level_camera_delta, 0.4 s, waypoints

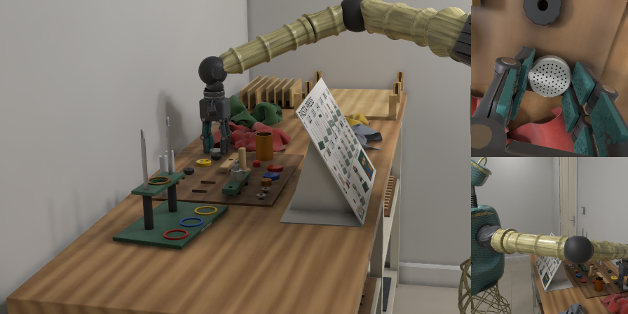R -79 613 2271, 0 100 -1, -93 1 38, 42. Base. Camera 643, -1 27 96, 100 4 0

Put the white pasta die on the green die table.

R500482499500500500489 B500500500
